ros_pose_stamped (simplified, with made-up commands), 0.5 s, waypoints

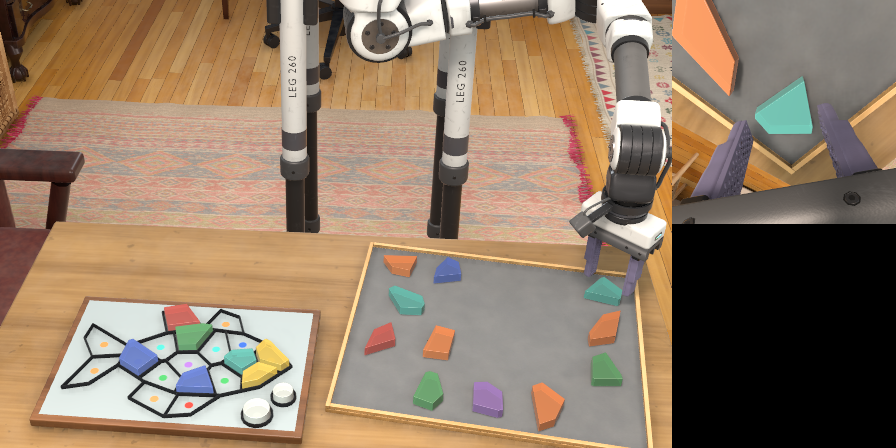R 583 361 47, -1 1 -100, -66 -75 0, 54. Base. Camera 1680 18 946, -80 -5 -60, -6 100 0
pose: {position: {x: 0.5830, y: 0.3613, z: 0.0470}, orientation: {x: -0.937, y: 0.351, z: 0.005, w: 0.003}}
gripper: {position: 0.0539}
base: {forward: 0.0000, left: 0.0000, turn_left: 0.000}

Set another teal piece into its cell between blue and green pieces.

pose: {position: {x: 0.5836, y: 0.3616, z: 0.0287}, orientation: {x: -0.935, y: 0.354, z: 0.006, w: 0.006}}
